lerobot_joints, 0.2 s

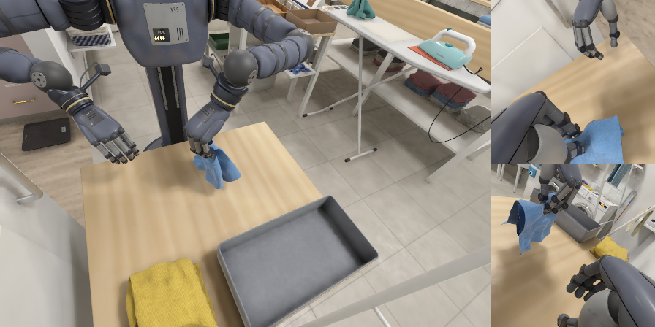R joints 67 82 -79 135 53 -38 47, 445 -214 902, 12 24 -96, 91 37 21, 31, tips 15 24 124, 21 69 125, 4 70 125, -13 70 122, -28 72 109. L joints 85 20 -78 86 91 -67 -15, 543 -35 945, 0 8 -100, -21 97 8, 0, tips 15 -36 125, 21 -50 126, 2 -50 126, -13 -48 122, -28 -49 109. Torso joints 627. Base. Camera 929 -160 1389, -52 36 -77, 44 89 12
{"right_j1.pos": 66.8, "right_j2.pos": 81.7, "right_j3.pos": -79.5, "right_j4.pos": 134.7, "right_j5.pos": 53.3, "right_j6.pos": -38.2, "right_j7.pos": 47.3, "right_grip.pos": 32, "right_thumb_x.pos": 15.4, "right_thumb_y.pos": 23.7, "right_thumb_z.pos": 124.2, "right_index_x.pos": 20.6, "right_index_y.pos": 69.3, "right_index_z.pos": 125.4, "right_middle_x.pos": 3.9, "right_middle_y.pos": 69.8, "right_middle_z.pos": 125.5, "right_ring_x.pos": -12.7, "right_ring_y.pos": 69.7, "right_ring_z.pos": 121.7, "right_little_x.pos": -27.6, "right_little_y.pos": 71.9, "right_little_z.pos": 109.4, "left_j1.pos": 84.5, "left_j2.pos": 20.5, "left_j3.pos": -78.4, "left_j4.pos": 86.0, "left_j5.pos": 90.8, "left_j6.pos": -67.4, "left_j7.pos": -14.6, "left_grip.pos": 0, "left_thumb_x.pos": 14.8, "left_thumb_y.pos": -35.9, "left_thumb_z.pos": 124.9, "left_index_x.pos": 21.2, "left_index_y.pos": -50.1, "left_index_z.pos": 125.6, "left_middle_x.pos": 1.7, "left_middle_y.pos": -49.7, "left_middle_z.pos": 125.9, "left_ring_x.pos": -12.9, "left_ring_y.pos": -48.2, "left_ring_z.pos": 121.9, "left_little_x.pos": -27.6, "left_little_y.pos": -49.2, "left_little_z.pos": 109.0, "t1.pos": 626.8, "forward.pos": 0.0, "left.pos": 0.0, "turn_left.pos": 0.0}

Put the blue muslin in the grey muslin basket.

{"right_j1.pos": 66.8, "right_j2.pos": 81.7, "right_j3.pos": -79.5, "right_j4.pos": 134.7, "right_j5.pos": 53.2, "right_j6.pos": -38.2, "right_j7.pos": 47.3, "right_grip.pos": 32, "right_thumb_x.pos": 15.3, "right_thumb_y.pos": 23.8, "right_thumb_z.pos": 124.2, "right_index_x.pos": 20.6, "right_index_y.pos": 69.2, "right_index_z.pos": 125.5, "right_middle_x.pos": 3.8, "right_middle_y.pos": 69.8, "right_middle_z.pos": 125.5, "right_ring_x.pos": -12.6, "right_ring_y.pos": 69.3, "right_ring_z.pos": 121.6, "right_little_x.pos": -27.4, "right_little_y.pos": 71.5, "right_little_z.pos": 109.3, "left_j1.pos": 84.6, "left_j2.pos": 25.4, "left_j3.pos": -77.0, "left_j4.pos": 91.2, "left_j5.pos": 88.0, "left_j6.pos": -64.5, "left_j7.pos": -6.3, "left_grip.pos": 0, "left_thumb_x.pos": 21.0, "left_thumb_y.pos": -78.7, "left_thumb_z.pos": 101.0, "left_index_x.pos": 18.1, "left_index_y.pos": -24.9, "left_index_z.pos": 112.7, "left_middle_x.pos": 5.4, "left_middle_y.pos": -37.1, "left_middle_z.pos": 119.0, "left_ring_x.pos": -12.6, "left_ring_y.pos": -47.0, "left_ring_z.pos": 121.3, "left_little_x.pos": -27.0, "left_little_y.pos": -49.3, "left_little_z.pos": 108.9, "t1.pos": 626.7, "forward.pos": 0.2, "left.pos": 0.0, "turn_left.pos": 0.0}
